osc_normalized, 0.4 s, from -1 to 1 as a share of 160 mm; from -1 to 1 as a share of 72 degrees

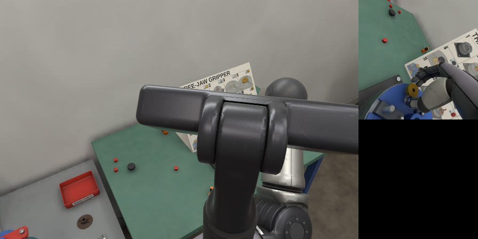R 503 -356 965, 1 -1 -100, 93 36 1, 28, tips 13 19 104, 20 59 105, 6 60 105, -8 34 54. Base. Camera -73 125 1721, 68 -35 -64, -50 -87 -5

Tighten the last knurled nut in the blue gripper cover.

[-0.003, -0.008, -0.003, -0.003, 0.004, 0.692, 0.32, 0.000, 0.000, 0.000, 0.000, 0.000, 0.000, 0.000, 0.000, 0.000, 0.000, -0.002, 0.009, 0.000, 0.000, 0.000]
